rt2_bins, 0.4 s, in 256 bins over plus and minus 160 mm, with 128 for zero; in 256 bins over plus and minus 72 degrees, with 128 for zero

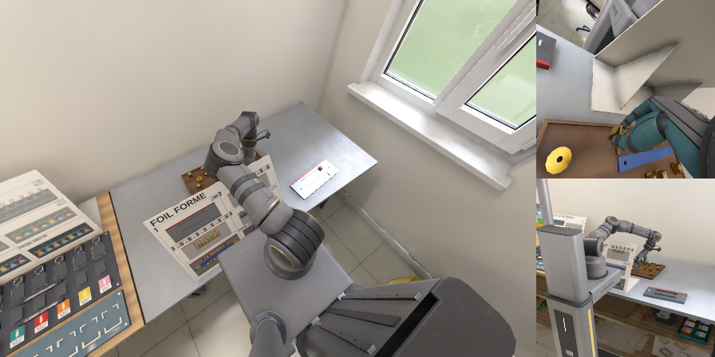R 442 -98 71, 0 0 -100, -76 65 0, 5, tips 13 26 105, 13 52 106, 6 37 57. Base. Head -34 58. Camera -3 119 766, 44 -30 -84, -57 -82 0

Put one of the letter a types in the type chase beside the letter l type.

0 128 125 136 128 128 128 255 128 128 128 128 128 128 128 128 128 128 128 128 128 128
